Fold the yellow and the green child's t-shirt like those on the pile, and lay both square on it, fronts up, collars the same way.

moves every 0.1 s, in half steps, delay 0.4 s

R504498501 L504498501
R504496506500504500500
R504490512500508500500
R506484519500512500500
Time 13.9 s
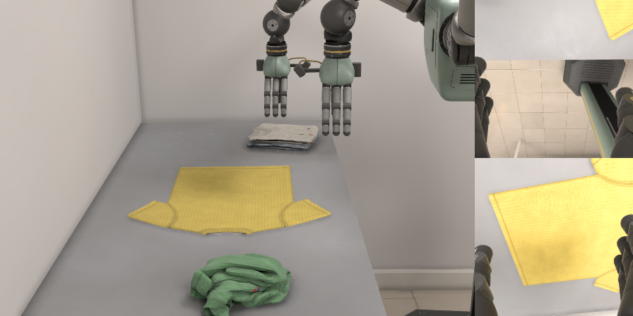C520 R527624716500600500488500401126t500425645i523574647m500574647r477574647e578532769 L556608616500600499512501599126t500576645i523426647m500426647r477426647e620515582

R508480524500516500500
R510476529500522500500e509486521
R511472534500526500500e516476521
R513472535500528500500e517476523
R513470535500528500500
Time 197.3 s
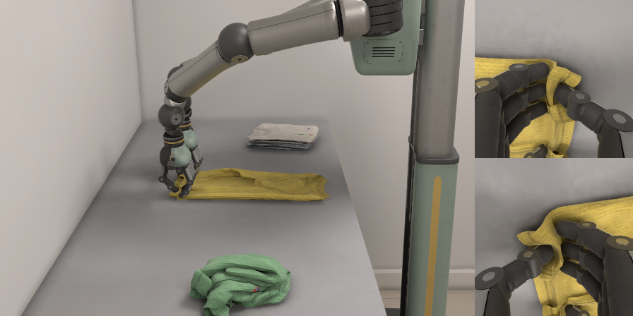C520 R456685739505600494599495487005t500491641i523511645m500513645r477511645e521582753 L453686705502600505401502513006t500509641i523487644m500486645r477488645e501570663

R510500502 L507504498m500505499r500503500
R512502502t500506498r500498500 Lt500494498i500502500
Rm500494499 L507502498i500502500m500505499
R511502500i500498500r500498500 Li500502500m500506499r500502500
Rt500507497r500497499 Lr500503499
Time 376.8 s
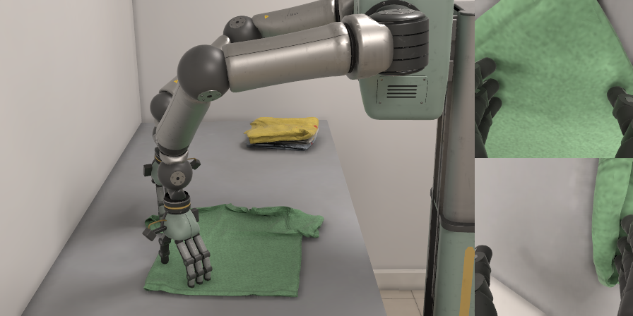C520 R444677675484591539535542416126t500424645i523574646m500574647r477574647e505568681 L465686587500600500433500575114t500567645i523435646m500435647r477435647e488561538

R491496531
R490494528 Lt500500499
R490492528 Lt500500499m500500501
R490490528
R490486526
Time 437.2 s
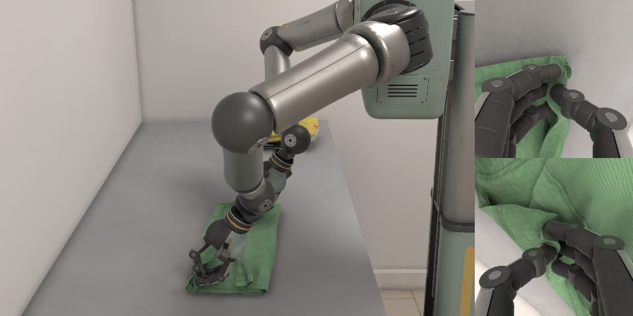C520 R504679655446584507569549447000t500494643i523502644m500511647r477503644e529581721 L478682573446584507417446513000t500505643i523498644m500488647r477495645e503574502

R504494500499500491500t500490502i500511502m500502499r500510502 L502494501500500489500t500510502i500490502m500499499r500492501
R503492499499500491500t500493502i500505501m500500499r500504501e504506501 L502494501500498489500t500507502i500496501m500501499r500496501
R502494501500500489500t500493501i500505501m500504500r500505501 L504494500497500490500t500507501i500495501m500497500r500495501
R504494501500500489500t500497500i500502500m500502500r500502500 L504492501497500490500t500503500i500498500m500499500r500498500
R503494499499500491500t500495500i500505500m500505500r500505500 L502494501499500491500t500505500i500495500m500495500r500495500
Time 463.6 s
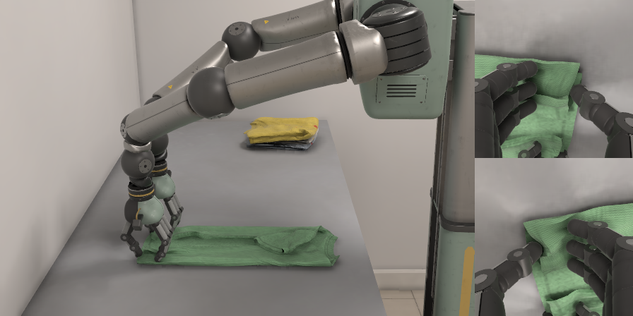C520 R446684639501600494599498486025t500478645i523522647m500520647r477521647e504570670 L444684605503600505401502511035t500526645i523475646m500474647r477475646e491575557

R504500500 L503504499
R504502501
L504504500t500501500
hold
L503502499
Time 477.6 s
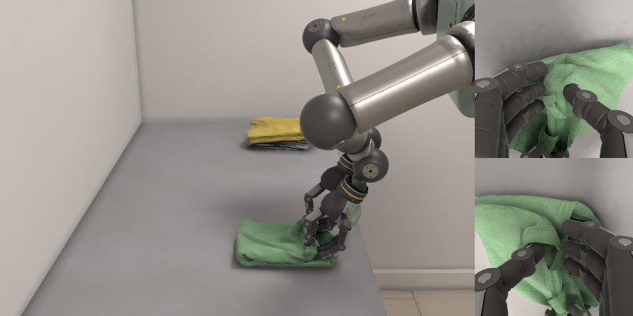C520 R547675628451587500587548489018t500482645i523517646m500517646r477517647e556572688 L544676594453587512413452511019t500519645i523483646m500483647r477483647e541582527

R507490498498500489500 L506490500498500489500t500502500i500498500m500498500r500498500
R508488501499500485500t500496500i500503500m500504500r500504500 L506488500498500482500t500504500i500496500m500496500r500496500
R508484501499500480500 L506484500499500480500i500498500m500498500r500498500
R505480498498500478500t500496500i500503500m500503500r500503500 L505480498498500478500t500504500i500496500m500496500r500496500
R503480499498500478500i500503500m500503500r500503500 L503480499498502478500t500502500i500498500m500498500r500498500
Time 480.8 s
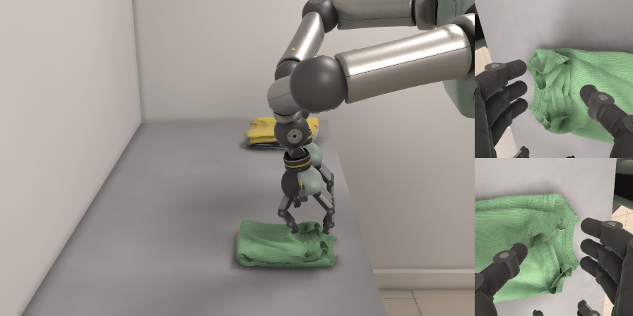C520 R543663629517598492598482487055t500463645i523535647m500535646r477535647e557558695 L540664594518598504402518512055t500537645i523464647m500465647r477465647e536565525

R485522488493502489500 L497520503505498487500
R490522488493502489500 L501520503505500487500
R494524487493502489500 L504522501505500487500
R497524490493502489500 L506520502505498487500
R502522494493500491500 L507516503502498488500
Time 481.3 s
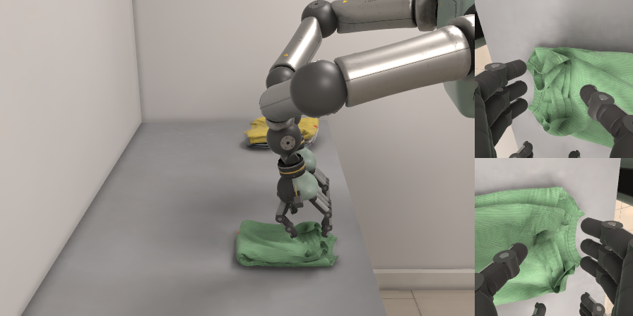C520 R539667627524596487596474487055t500463645i523535647m500536646r477535647e556562691 L538668595527596507404526512055t500537645i523464647m500465647r477465647e537568526

R506516496494500493500 L508514501501500492500
R511510498 L511508500501500496500
R513502499 L514502497
R520498499500500500500 L518498496
R525498496 L522498498
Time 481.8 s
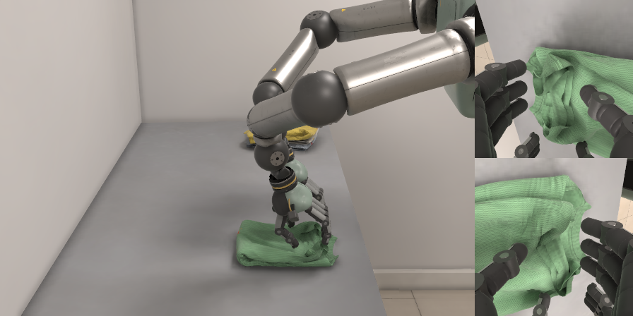C520 R538673624533592480593464488055t500463645i523535647m500536646r477535647e555568687 L539674596538592510408537512055t500537645i523464647m500465647r477465647e537573529

R529500498 L527500497
R531500497 L529500496
R531500497e500500504 L531500497
R533500497 L531500497
R533500497 L531500497
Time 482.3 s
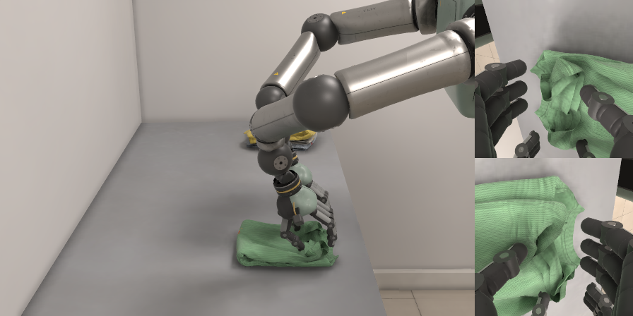C520 R543674623534592480592463488055t500463645i523535647m500536646r477535647e556569690 L544674595539592511408537513055t500537645i523464647m500465647r477465647e538574526

R534502495 L531502497
R532500495 L531502497
R531500497 L531500497
R531498497 L531498497
R531498497 L531496497
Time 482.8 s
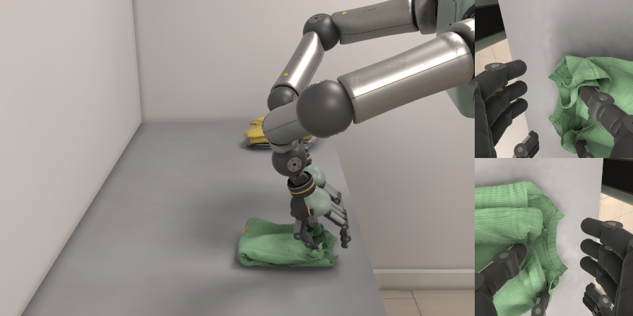C520 R551675622534592480592463488055t500463645i523535647m500536646r477535647e558570693 L552675594539592511408537513055t500537645i523464647m500465647r477465647e540576522

R531496497 L529494496
R531492497 L529490496
R529486498 L527484497
R526482499 L522480498
R518476498 L516476497e495482496
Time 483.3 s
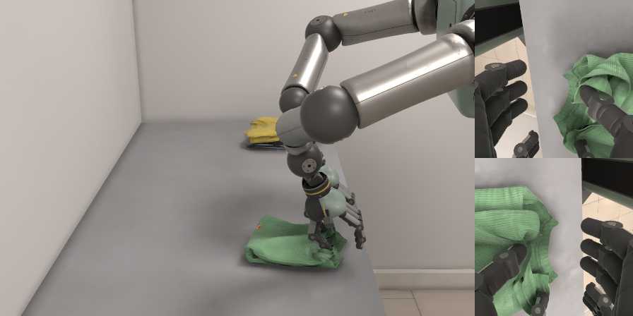C520 R559675621534592480592463488055t500463645i523535647m500536646r477535647e559571695 L560675593539592511408537512055t500537645i523464647m500465647r477465647e541577519

R511472498 L511472498e494480498
R506472500 L507472498
R504476500 L504476500
R504480500 L502480501
R504486500 L502486501
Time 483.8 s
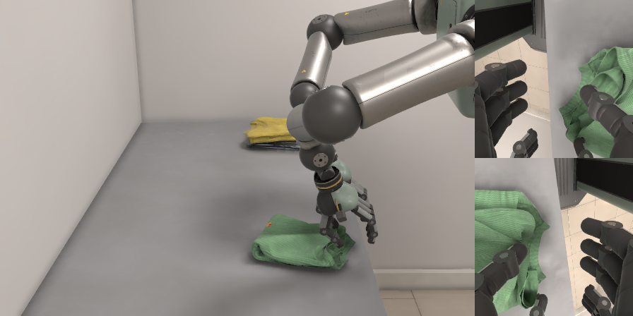C520 R565670620534592480592463488055t500463645i523535647m500536646r477535647e560570698 L565670592539592511408537513055t500537645i523464647m500465647r477465647e541574517

R502492501 L502492501
hold
hold
hold
hold
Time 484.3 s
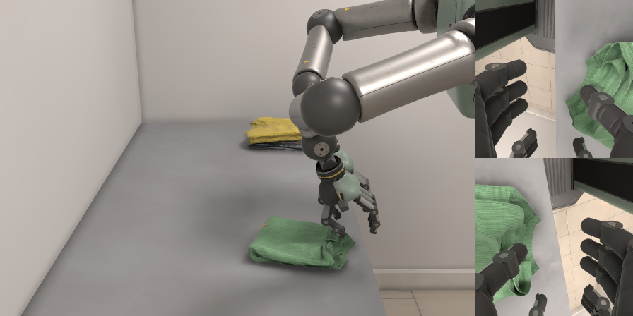C520 R566665620534592480592463488055t500463645i523535647m500536646r477535647e560567699 L566665592539592511408537512055t500537645i523464647m500465647r477465647e540572516

R495498502502502501500 L499496497
R484496503503502503500 L494494498499502502500
R475494504504504508500 L489492496501504503500
R468494505503504510500 L484492496501504503500
R463496508503504510500 L481492495501504503500
R460496509505504510500e494482493 L480494497503504503500
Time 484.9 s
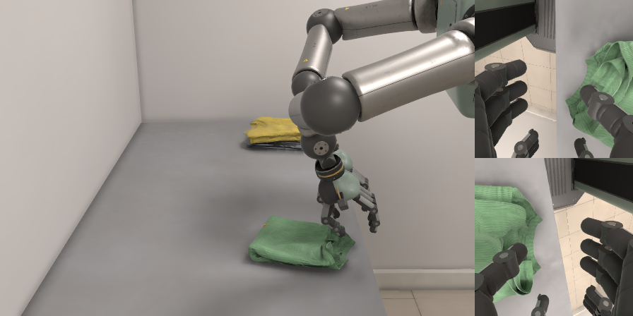C520 R564665621533592480592464487055t500463645i523535647m500536646r477535647e560567699 L565664592538592510408537513055t500537645i523464647m500465647r477465647e540572516

R459498508507504511500 L480496497503504503500
R459500506507506511500 L480498497503506503500
R461504507505506510500 L480502497
R460506509505504510500 L479504499501504503500
R460508509505504510500 L481506499501506503500
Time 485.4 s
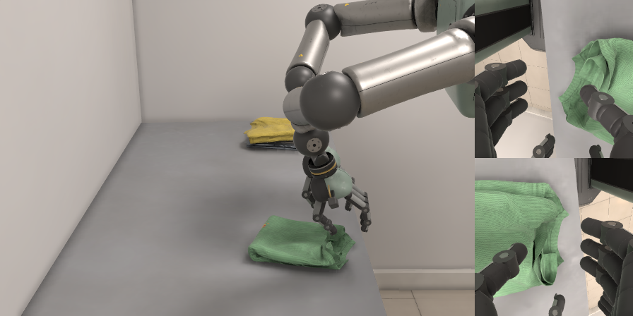C520 R553664623524596483595473482055t500463645i523535647m500536646r477535647e559563698 L559663591537592511408535518055t500537645i523464647m500465647r477465647e540569516

R463512508504504512500 L481510499503506503500
R465516508504506512500 L483514500503504503500
R467522507507506511500 L485516501500504504500
R470528506507504511500 L489516500500504504500
R475532504504504512500 L491518501503504503500
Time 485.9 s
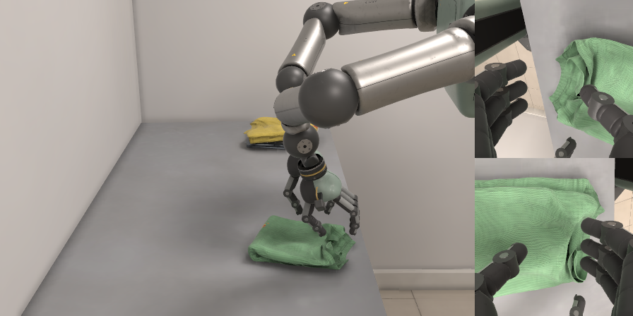C520 R541666625514598487596483477055t500463645i523535647m500536646r477535647e558562695 L553665591535593511408532523055t500537645i523464647m500465647r477465647e539569516

R484534503505504510500 L496520500503504503500
R490534503505504510500 L500518500501504503500
R497528501504504508500 L503514499501504503500
R502520501502502505500 L502510501
R502508501
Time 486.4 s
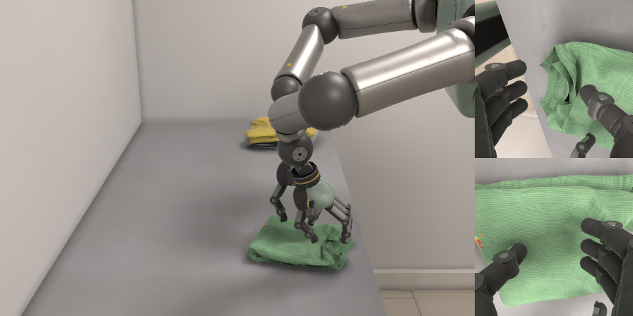C520 R533675627504600492596494472055t500463645i523535647m500536646r477535647e557566692 L550670591533594511408529527055t500537645i523464647m500465647r477465647e540571518

R502502501 L503500499
hold
hold
hold
hold
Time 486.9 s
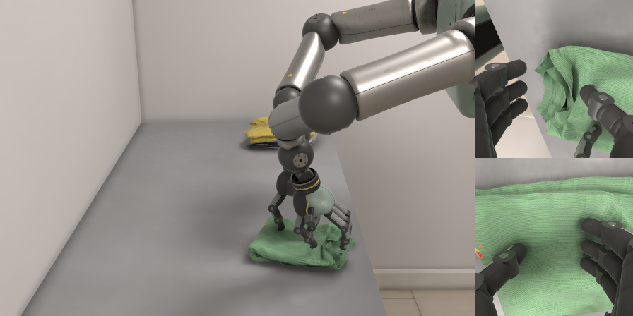C520 R532679627500600493595498470055t500463645i523535647m500536646r477535647e557569691 L550672591532594511408528529055t500537645i523464647m500465647r477465647e540572518

R502500501
hold
R502502501
R503502499
R503502499
hold
R502500501
R502502501
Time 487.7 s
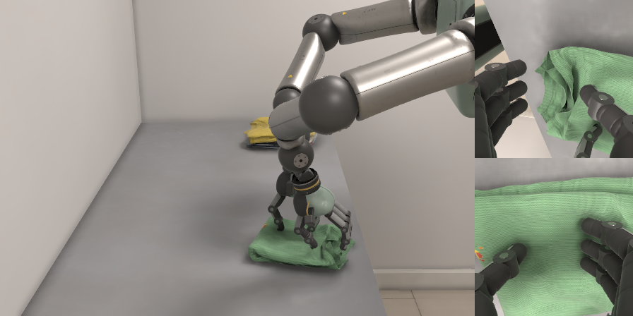C520 R532680627500600493595498470055t500463645i523535647m500536646r477535647e557570691 L550672591532594511408528529055t500537645i523464647m500465647r477465647e540572518

hold
R502500501
hold
R502500501
hold
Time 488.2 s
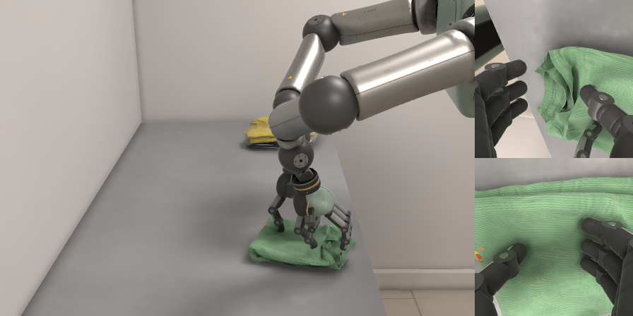C520 R532681627500600493595498470055t500463645i523535647m500536646r477535647e557570690 L550672590532594511408528529055t500537645i523464647m500465647r477465647e540572518

R502500501
hold
R502500501
hold
R502500501
hold
R503500499
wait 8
R502500501 L502504501
L501508503
R502502501 L503510503
R502502501 L504510501
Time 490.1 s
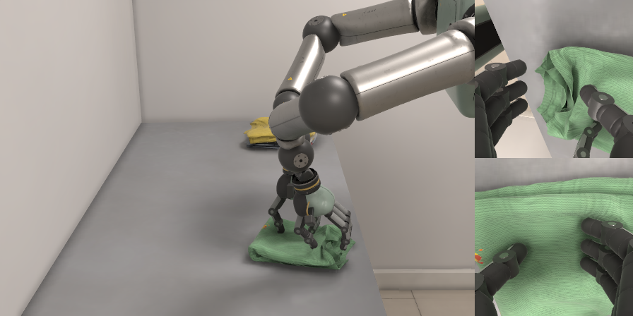C520 R533681627500600493595498470055t500463645i523535647m500536646r477536647e557570690 L550672590532594511408528529055t500537645i523464647m500465647r477465647e540572518

R502502501i500501500 L502512501
L502510501
L506504500
L511500498
L515500495
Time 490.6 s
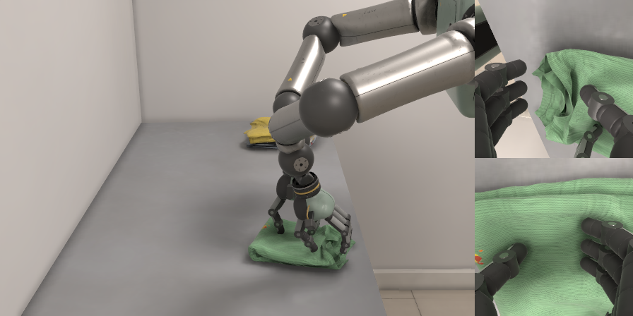C520 R532682627500600493595498470055t500463645i523536647m500536646r477536647e557571690 L550676591533594511409528529055t500537645i523464647m500465647r477465647e540574519

L519500494
L524500494
R502500501 L526500493
L528502493
L527502495
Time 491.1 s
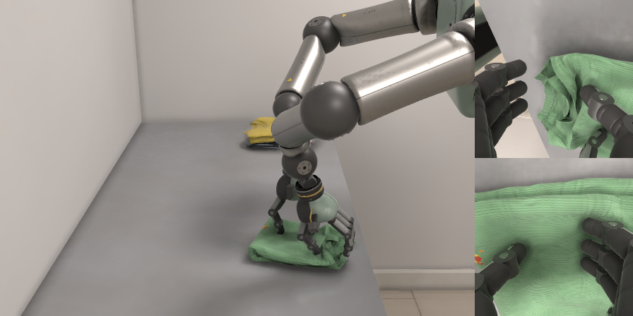C520 R532682627500600493595498470055t500463645i523536646m500536646r477536647e557571690 L553676590532594511408528529055t500537645i523464647m500465647r477465647e541575518

L526500493
Ri500500501 L526500493
L528500493
Ri500499500 L528500493
L526500493
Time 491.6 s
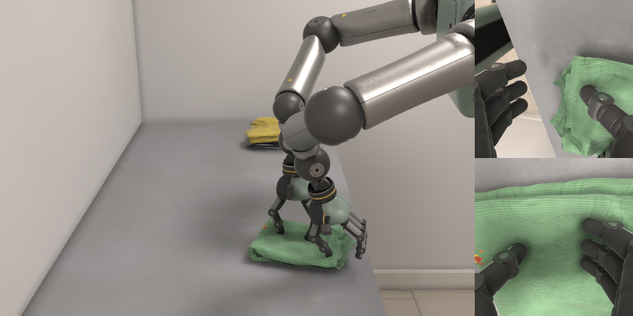C520 R532682627500600493595498470055t500463645i523536646m500536646r477536647e557571690 L559677588532594511408528529055t500537645i523464647m500465647r477465647e542576515

Rt500499500 L527498491
L526496493
L526494493e500496494
L526488495
L521482495
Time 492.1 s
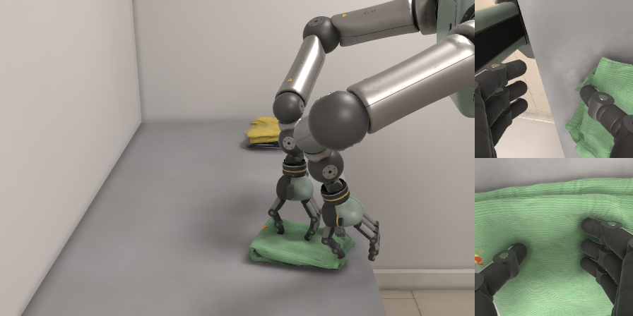C520 R532682627500600493595498470055t500463645i523535647m500536646r477536647e557571690 L566677586532594511408528529055t500537645i523464647m500465647r477465647e544578512

L516478497
L511476498
Ri500501500 L507474498
L504474500
L502476501
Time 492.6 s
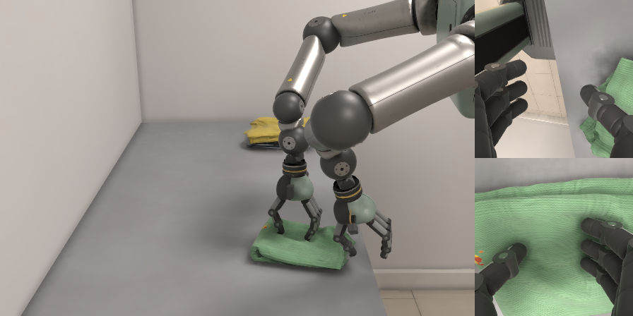C520 R532682627500600493595498470056t500462645i523535647m500536646r477536647e557571690 L572674584532594511408528529055t500537645i523464647m500465647r477465647e544576510

Rt500500501 L502480501
L502484501
L502486501
hold
hold
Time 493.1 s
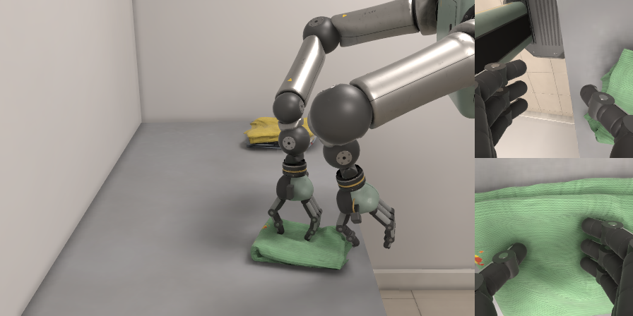C520 R532682627500600493595498470056t500462645i523536647m500536646r477536647e557571690 L573667584532594511408528529055t500537645i523464647m500465647r477465647e543573508

Rt500500499
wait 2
R502494501i500499500 L490496503499500502500
R502488501t500501500m500499500r500499500 L478492507t500499500r500501500
R502484501t500504500i500498500m500498500r500498500 L466488511499500504500i500501500m500501500
R499480502498500499500t500509499i500496500m500496500r500495500 L459486512498500506500t500498500i500502500m500502500r500502500
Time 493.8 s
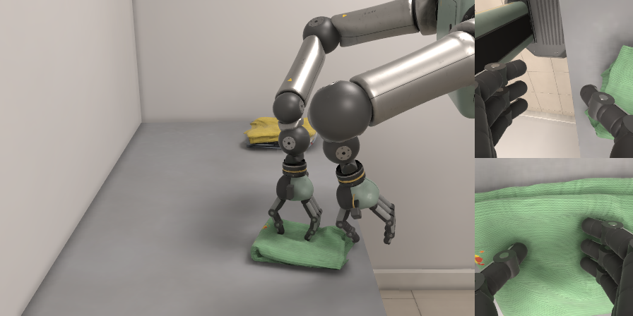C520 R532682627500600493595498470055t500463645i523536647m500536646r477536647e557571690 L573666584532594511408528529055t500537645i523464647m500465647r477465647e543572508

R499474504t500514498i500493499m500493499r500493499 L449486515498500506500t500497500
R499472504501498498500t500511498i500493499m500493499r500493499 L444488518498500506500t500493499i500503500m500503500r500504499
R497472503501498498500t500496501i500501500m500501500r500501500 L444490518497500507500t500499500i500501500m500501500r500501500e485478529
R492474504499498497500t500493502i500502501m500502501r500502501 L442492517497500507500t500496499i500503499m500503499r500503499
R491476507 L442494519497498507500t500501500i500502500m500502500r500501500
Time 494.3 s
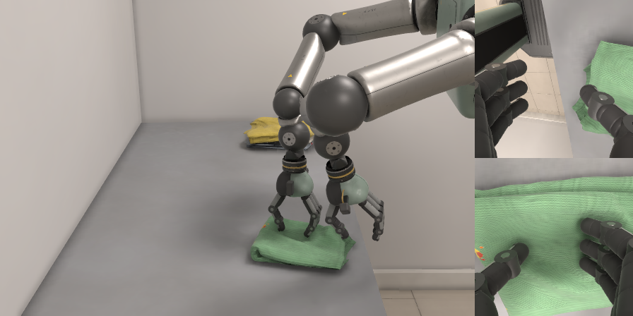C520 R532678627500600493595498470048t500468644i523533647m500533646r477533647e557568692 L564663586529595510408525529053t500536645i523465647m500465647r477466647e541569512

R489478511501498498500t500498500i500499500 L443494521497498507500t500499500r500502500
R487478512501498498500i500499500m500499500 L443498521497500507500t500498500r500501500
R484480513t500501500i500498500m500498500r500498500 L444500520498500506500t500494499i500502500m500502500r500502500
R482484515499498497500 L444502520498498506500t500499500i500501500m500501500r500501500
R482488515t500501500i500498500 L443504521497498507500t500496500i500503500m500503500r500503500
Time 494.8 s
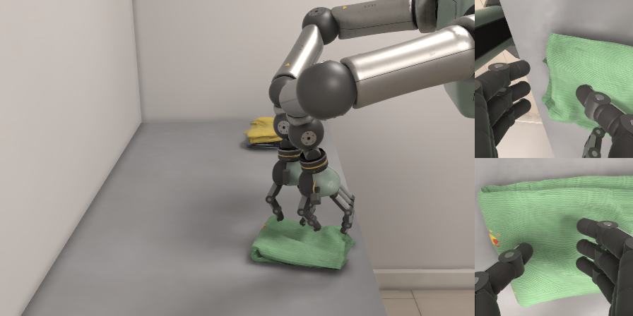C520 R530672629502600492596496472046t500468645i523532647m500531647r477531647e557564693 L547662592524597508406521527046t500532645i523468646m500468646r477469646e538564519

R481492516t500503500m500498500r500498500 L443506521497500507500t500501501i500501500m500501500r500501500
R481494516t500506499i500497499m500497499r500496499 L445508522499500508500t500498500i500501500m500501500r500501500
R481494516499498497500t500501500i500499500m500499500r500499500 L445508522499498508500t500494499i500503500m500504500r500503500
R482496515t500504499i500497499m500497499r500497499 L447510521497498507500t500499500i500502500m500502500r500501500
R482498513t500500501i500499500m500499500r500499500 L450510520497500507500t500499500i500501500
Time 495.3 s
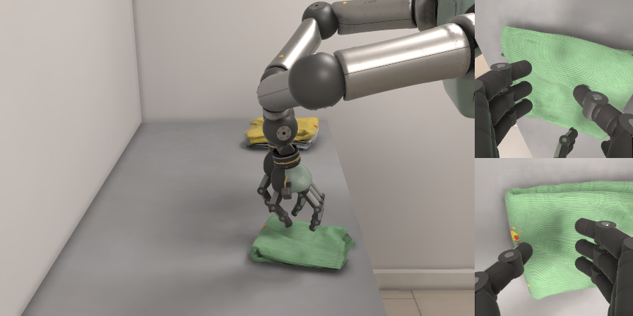C520 R525668633504600492596494473044t500469645i523529647m500530647r477530647e557561694 L531663597518598506405516526041t500529644i523470647m500470647r477471646e535563529

R485500511500498500500 L457510518498500506500t500502501i500501500m500501500r500501500
R488500510t500499500 L467508513498500506500
R491500507501500498500 L477508511
Rm500499500 L488504504
hold
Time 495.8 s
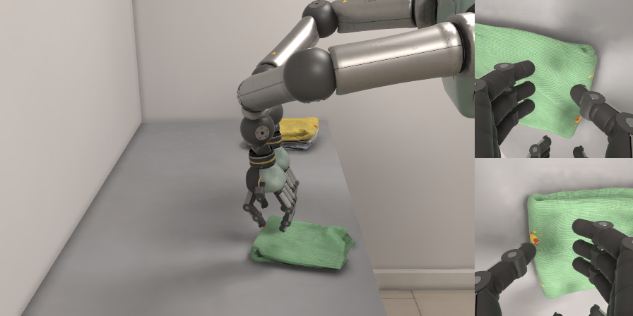C520 R519667637506599491596492474037t500472645i523527646m500527646r477527646e557561694 L516666603512599504404511526036t500527645i523472647m500473647r477473646e535564541

L503496499
hold
hold
hold
R500504500 L503504499
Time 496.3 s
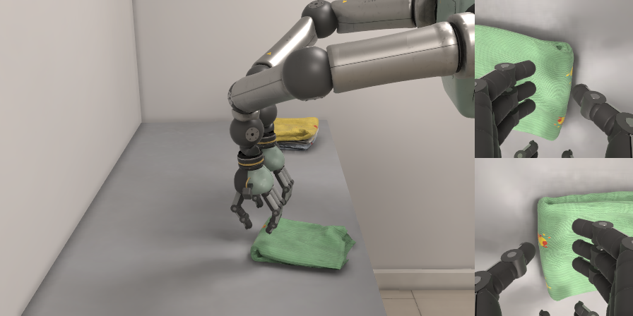C520 R518667638507599492596491475037t500472645i523527646m500527646r477527646e556561693 L511667605510599503404509526037t500528645i523473647m500474647r477473646e535564544

R500510500 L501512498500498500500
R503514499 L501518498
R503518499499502497500 L500520500501498498500
R503520499 L500520500
R500520500499502497500 L501522498501498498500
R501520498 L501522498499498497500
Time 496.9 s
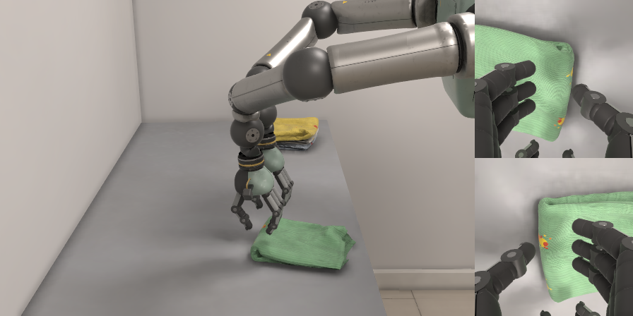C520 R517669639507599492596491474037t500472645i523527646m500526646r477527646e556562693 L511669605510599503404509525037t500528645i523473647m500474647r477473646e535566545

R503520499501502498500 L500520500
R503520499501502498500 L500520500500498500500
R500520500499502497500 L501522498501498498500
R501520498499502497500 L501522498501498498500
R502520501 L500520500
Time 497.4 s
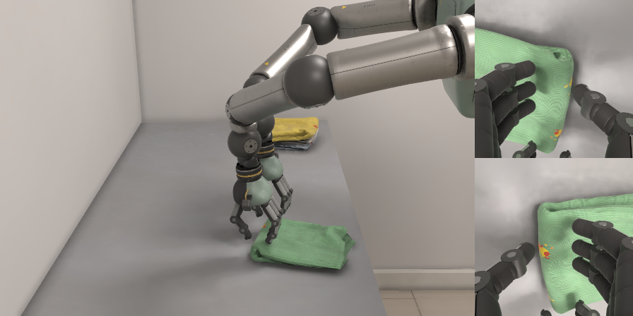C520 R517675638509599491596489473037t500472645i523527646m500526646r477527646e556566690 L510675605513599503403512523037t500528645i523473647m500474647r477473646e536569548

R502516501500502500500 L500518500498498499500
R503512499 L501512498
L503504499
R502500501
hold
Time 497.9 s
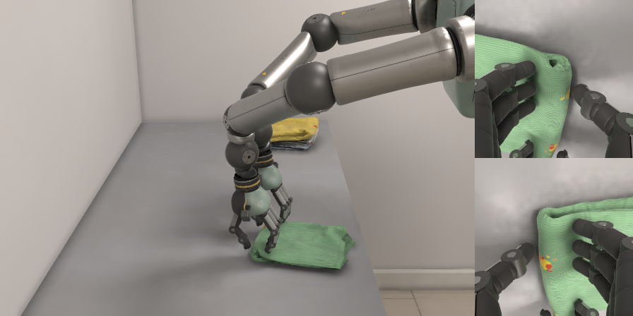C520 R517681639511599490595487471037t500472645i523527646m500526646r477527646e556570688 L510681605514599503403513522037t500528645i523473647m500474647r477474646e537573551

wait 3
R503500499 L503500499
R503502499 L503502499
R503502499 L503504499
R503502499 L503504499
R503502499 L503504499
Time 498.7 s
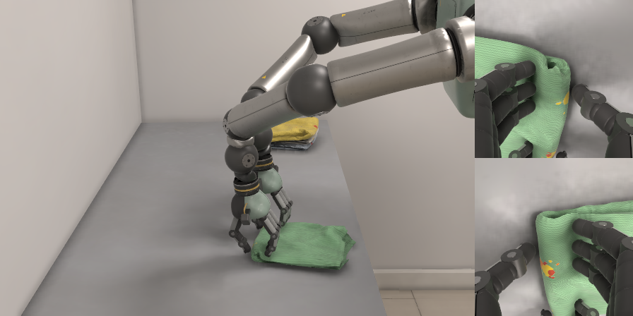C520 R517682639511599490595487471037t500472645i523527646m500526646r477527646e556570688 L510683605514599503403513521037t500528645i523473647m500474647r477474646e537574552

hold
R502500501 L503502499
Li500501500
R503502499
L503502497
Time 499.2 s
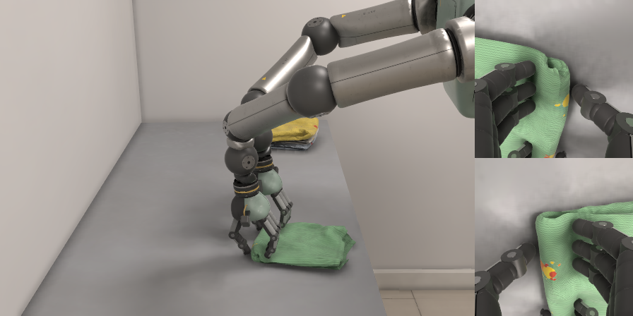C520 R517683639511599490595487471037t500472645i523527646m500526646r477527646e556571687 L509684606514599503403513521037t500528645i523473647m500474647r477473646e538575552

Ri500499501
R501500498
L503500499m500499500
R502502501 L503502499
hold
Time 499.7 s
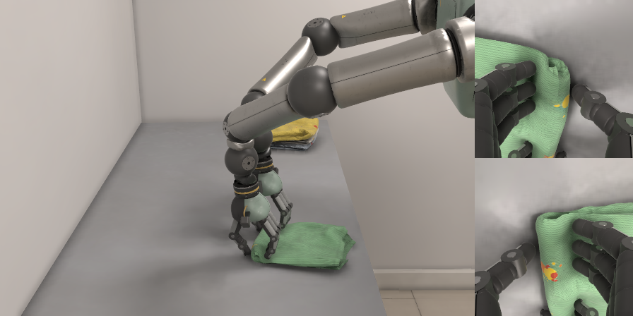C520 R517684639511599490595487471037t500472645i523527646m500526646r477527646e556571687 L510685605514599503403513521037t500528645i523474646m500474647r477474646e538575553

hold
R503502499 L503502499i500499501
Lr500500501
hold
R503502499500500500500m500500501
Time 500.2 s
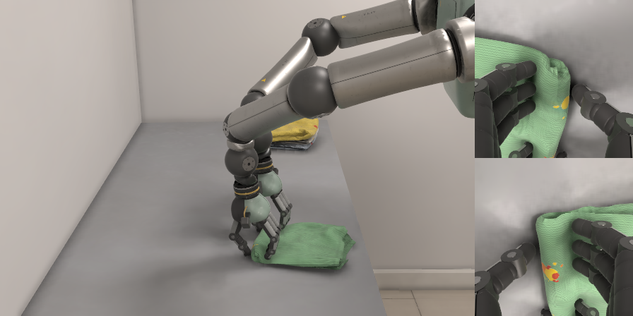C520 R517684639511599490595486471037t500472645i523526647m500526646r477527646e556572687 L510685606514599503403513521037t500528645i523474647m500474646r477474647e538575553

Ri500500499 Lm500499501
Rm500501501 Li500499500
hold
Lt500500499
Lr500500499
R503502499500500500500 L503502499501500498500
R502502501498500495500m500501500 L503504499501500496500
R502502501498500493500t500500501i500499501 L503502499500500496500m500499500r500499500
R503502499500500496500 L503502499t500500501
Rt500502501i500498501m500498500r500498501 Lt500499501i500502500m500502500r500502500
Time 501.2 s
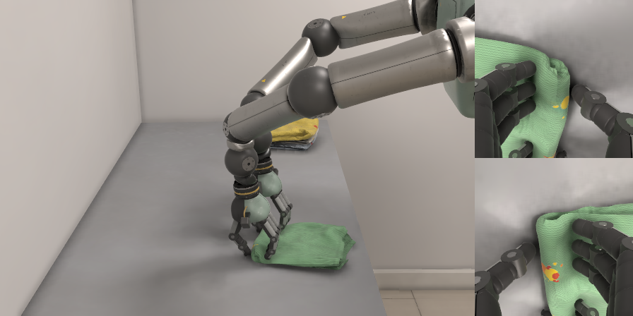C520 R517684639511599490595486471037t500472645i523527646m500526647r477527646e556572687 L509685606514599503403514521037t500528645i523474647m500474647r477474647e538575553

R507504498t500502500i500499500r500498500 L505502498t500499500r500501500
Rt500507498i500496499m500495499r500496499 Lt500494499i500504499m500505499r500503500
R507504498t500512496i500493498m500493498r500493498 L507504498t500489497i500506499m500507499r500506499
R507502498t500510498 L507502498
Rt500512496i500492498m500492498r500493498 Lt500488496i500508498m500508498r500507498
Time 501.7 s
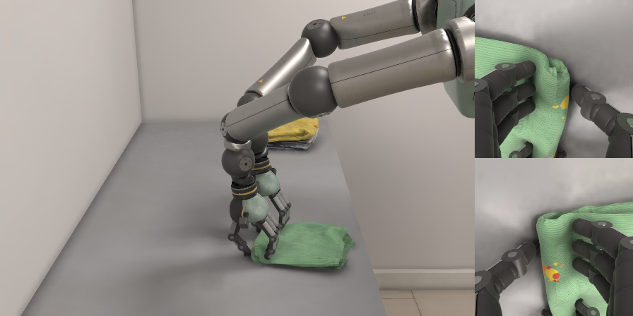C520 R517684639514598489594483471036t500473645i523526647m500526647r477526647e555572685 L509685606517599502404516521036t500527645i523474647m500474647r477474646e538575555

R504500500t500509497i500493499m500493499r500494499 L503502499t500490497i500508499m500508498r500507499
R505502498t500508498i500494499m500494499r500494499 L504502500
R507502498i500495500m500495500 L505502498t500494499i500505500m500506499r500505500
Rt500505499i500495499m500495499r500496499 Lt500495499i500505499m500506499r500504499
R504504500i500495499m500495499r500496499 L504502500t500495499i500505499m500506499r500504499
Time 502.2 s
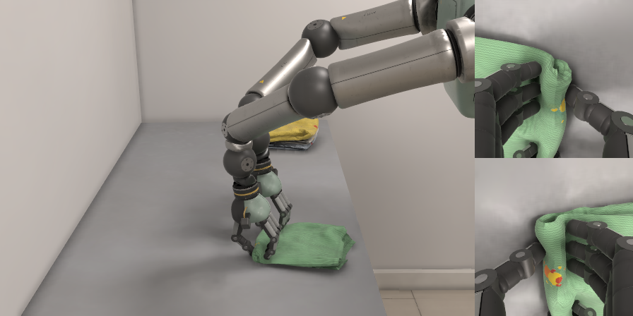C520 R518684638515598489594483471015t500486641i523519645m500518645r477518645e556572685 L510685605517598502404516521017t500515641i523481645m500481645r477481645e538576554

R505504498t500505499m500495499r500496500 L504502500t500495499i500505499m500506499r500504499
R507502498i500496500 L505504498m500506499
Rt500505499m500494499r500496500 Lt500496499i500504500m500506499r500504500
R506504500t500506498i500496499r500496499 L505502498t500495499m500507499
R507504498i500496499m500493499r500496499 Li500504500
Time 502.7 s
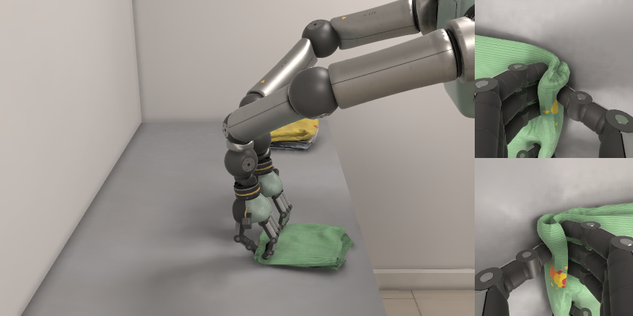C520 R519685638515598489594483471007t500490641i523515645m500515645r477514644e556572686 L511685605517598502404516521007t500510640i523486645m500485645r477486644e538576554

R507504498i500496499r500496499 L505502498t500494498i500505499r500504499
R507504498 Lm500507498
R509504499t500507498i500496499 L505504498t500493498r500504499
Rr500496499 Li500504499
R504502500 L504502500m500507498
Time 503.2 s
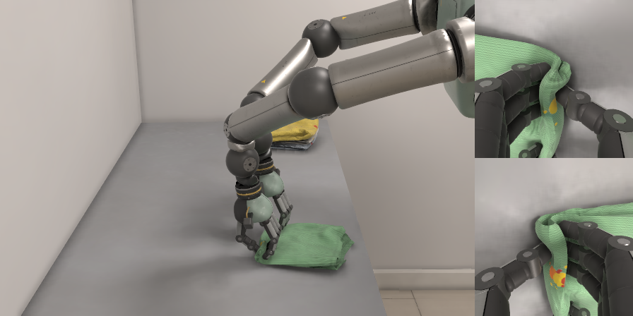C520 R519684638515598489594483471006t500490641i523512645m500514646r477512645e556572686 L512685605517599502404516521005t500510641i523488645m500487646r477488645e538575552

R504504500t500508497m500493498 Li500504499m500508498r500504499
R504504500r500496499 Li500505499
Ri500496500 Lt500492497r500505499
hold
Ri500496499r500495498 Lm500509497
Rm500492498 Li500505498
R504502500 L503502499
